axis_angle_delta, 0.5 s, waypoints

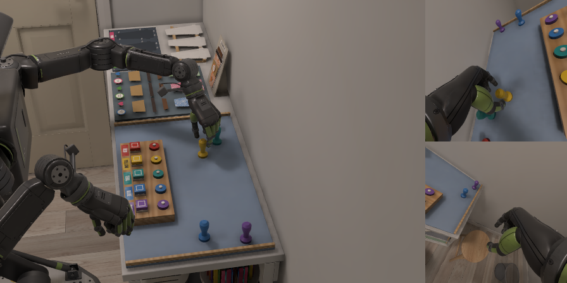R 325 -382 1029, 0 0 -100, 99 -13 0, 27, tips 15 18 124, 15 76 126, 6 43 74, -10 40 66, -22 39 59. L 607 109 876, 0 -1 -100, -49 87 0, 26, tips 15 -18 125, 15 -75 125, 6 -43 74, -10 -40 66, -21 -39 59. Base. Camera 368 -1354 2046, 14 77 -62, 98 -17 1

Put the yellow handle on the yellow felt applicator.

right position: 0.0 0.0 0.0; rotation: -0.45 -0.89 0.09 0.1; gripper: 2.6; thumb: 0.0 0.0 0.0; index: 0.1 0.0 0.0; middle: 0.0 0.0 -0.1; ring: 0.0 0.0 0.0; little: 0.0 0.0 0.0
left position: 0.0 0.1 -0.6; rotation: -0.04 -0.99 0.11 0.1; gripper: 2.2; thumb: 0.0 -0.6 0.0; index: 0.0 0.6 0.0; middle: 0.0 0.0 -0.1; ring: 0.0 0.0 0.0; little: 0.0 0.0 0.0
base: 0.0 0.0 0.0
